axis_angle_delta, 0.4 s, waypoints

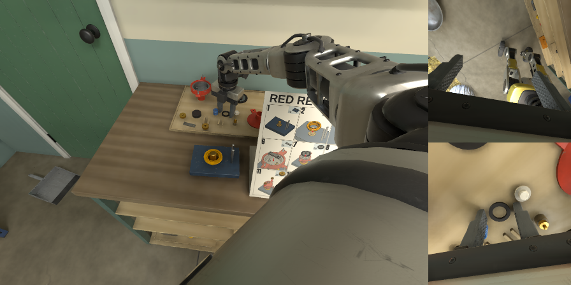R 512 -466 820, 0 0 -100, -97 -25 0, 43. L 292 278 1247, 0 0 -100, 0 -100 0, 110. Base. Head -41 51. Camera 98 -49 1342, 48 -41 -77, -65 -76 0

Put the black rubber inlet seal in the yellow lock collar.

right position: 0.0 0.0 -0.1; rotation: 0.11 0.99 0.07 0.1; gripper: 2.4
left position: 0.0 0.0 0.0
base: 0.0 0.0 0.0
